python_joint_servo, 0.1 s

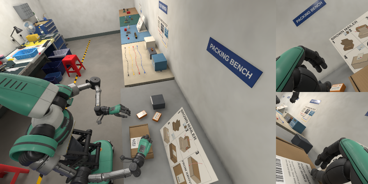R joints 42 19 -6 70 95 -64 -73, 647 -132 104, 36 62 -70, 33 62 71, 8, tips 23 32 125, 24 56 126, 6 56 125, -10 40 66, -22 39 59. L joints 77 45 -89 129 -15 -77 91, 534 41 185, 73 -11 -68, -67 8 -74, 28, tips 15 -25 124, 24 -68 125, 6 -68 125, -10 -40 66, -22 -39 59. Torso joints 223. Base. Camera 636 -536 961, 1 72 -69, 99 -12 -11
right.servo_j([0.733, 0.324, -0.113, 1.217, 1.653, -1.119, -1.280])
right.gripper.move(0.008)
right.move_thumb(0.023, 0.032, 0.125)
right.move_index(0.024, 0.056, 0.126)
right.move_middle(0.006, 0.056, 0.125)
right.move_ring(-0.010, 0.040, 0.066)
right.move_little(-0.022, 0.039, 0.059)
left.servo_j([1.344, 0.787, -1.551, 2.256, -0.267, -1.339, 1.587])
left.gripper.move(0.028)
left.move_thumb(0.015, -0.025, 0.124)
left.move_index(0.024, -0.068, 0.125)
left.move_middle(0.006, -0.068, 0.125)
left.move_ring(-0.010, -0.040, 0.066)
left.move_little(-0.022, -0.039, 0.059)
torso.move(0.223)
base.move(0.000, 0.000, 0.000)

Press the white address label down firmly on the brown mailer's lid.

right.servo_j([0.727, 0.326, -0.119, 1.227, 1.645, -1.118, -1.260])
right.gripper.move(0.021)
right.move_thumb(0.023, 0.019, 0.127)
right.move_index(0.024, 0.055, 0.126)
right.move_little(-0.021, 0.039, 0.060)
left.servo_j([1.345, 0.787, -1.550, 2.255, -0.266, -1.338, 1.587])
left.move_index(0.024, -0.069, 0.125)
left.move_little(-0.022, -0.039, 0.060)
